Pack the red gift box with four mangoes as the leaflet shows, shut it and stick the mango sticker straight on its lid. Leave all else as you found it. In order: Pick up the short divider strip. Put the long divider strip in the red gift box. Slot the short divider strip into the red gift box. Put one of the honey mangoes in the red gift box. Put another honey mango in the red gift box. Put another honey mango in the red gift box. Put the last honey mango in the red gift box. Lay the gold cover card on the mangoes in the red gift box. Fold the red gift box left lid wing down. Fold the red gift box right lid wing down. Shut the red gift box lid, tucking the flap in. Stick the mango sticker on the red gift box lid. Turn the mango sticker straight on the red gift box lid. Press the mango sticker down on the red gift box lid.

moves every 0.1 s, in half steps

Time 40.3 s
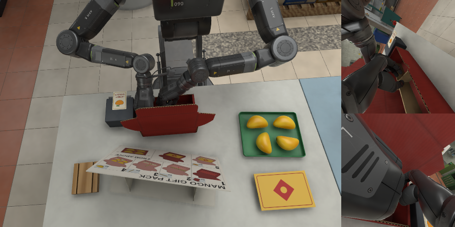C566 R472703339500599486493486401013t515533624i524561626m506560625r490541566l479539560e399660397 L491703349493592462600508500016t515469625i524437626m506438625r490459566l478461559e595656379

R480442503493498502500 L527436502500496500500
R459444506487496501500 L551442496502494501500
R438450506480494501500 L574450492504490501500
R417460509474494501500 L599462489504490501500
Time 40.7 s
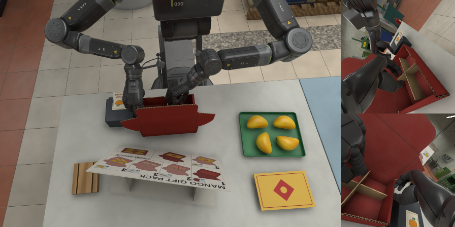C566 R461693339500597475496475403013t515533624i524561626m506560625r490541566l479539560e391652404 L503692347494593463599509506016t515469625i524437626m506438625r490459566l478461559e604650380

R404464510470492501500 L614472488506490500500e591462541
R399466511468490500500 L622484485507490498500
R398464508466490500500 L625492482508490497500
R404468506470490499500 L623498476510488495500
